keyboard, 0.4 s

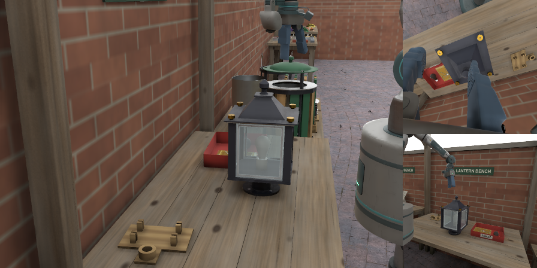R 277 181 1490, -1 100 0, -76 -1 -65, 80. Base. Camera 684, 0 29 96, 100 1 0

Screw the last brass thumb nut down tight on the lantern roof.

esc
